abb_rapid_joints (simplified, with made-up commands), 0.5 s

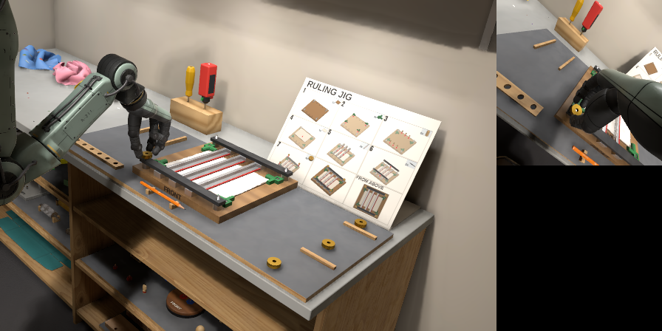R joints 2 -10 137 4 -92 -6, 459 24 845, -1 0 -100, 99 10 -2, 29, tips 20 33 148, 31 80 150, 8 81 151, -13 51 68. Torso joints 591. Base. Camera -349 -937 1406, 72 55 -42, 64 -76 12
MoveAbsJ [1.6,-9.7,137.4,4.3,-91.9,-5.9], v10, fine, tool0;
g_MoveTo 28.5;
Set_thumb [19.6,32.9,148.3];
Set_index [30.8,80.3,149.9];
Set_middle [7.8,80.7,150.7];
Set_ring [-13.3,51.0,68.0];
Set_torso [591.0];
Set_base [0.0,0.0,0.0];

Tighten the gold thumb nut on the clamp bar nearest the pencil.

MoveAbsJ [14.5,-0.8,127.8,34.0,-106.4,-48.8], v300, fine, tool0;
g_MoveTo 31.0;
Set_thumb [19.5,31.4,148.2];
Set_index [30.8,80.5,149.8];
Set_middle [7.8,81.6,149.7];
Set_ring [-13.2,48.8,79.1];
Set_base [0.2,0.0,0.0];
